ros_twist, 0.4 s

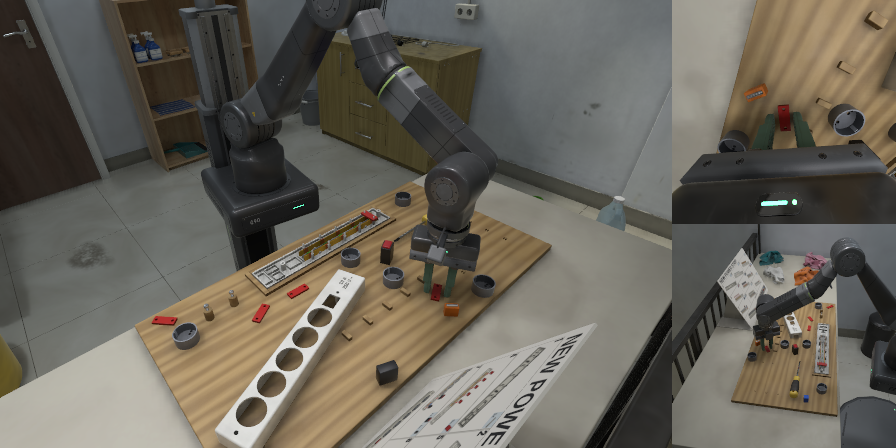R 650 115 31, 0 -1 -100, -78 -63 1, 26. Base. Camera 1012 -306 556, -71 41 -58, 52 86 -3

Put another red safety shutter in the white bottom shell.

twist: {linear: {x: -0.002, y: 0.001, z: -0.007}, angular: {x: 0.00, y: 0.00, z: 0.00}}
gripper: {position: 0.000}
cmd_vel: {linear: {x: 0.000, y: 0.000}, angular: {z: 0.000}}
